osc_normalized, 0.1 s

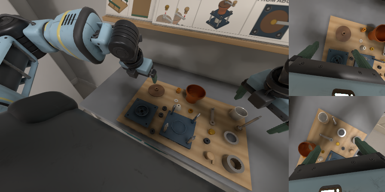R 462 -186 1070, 20 -24 -95, -76 -65 0, 110. L 480 211 1038, 45 -1 -90, 0 -100 1, 110. Base. Head 28 51. Camera 164 35 1344, 56 29 -78, 47 -88 0

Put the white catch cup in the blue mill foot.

[0.019, -0.067, -0.041, -0.013, -0.022, 0.238, -1.00, 0.000, 0.000, 0.000, 0.000, 0.000, 0.000, -1.00, 0.000, 0.000, 0.000, 0.000, 0.000]
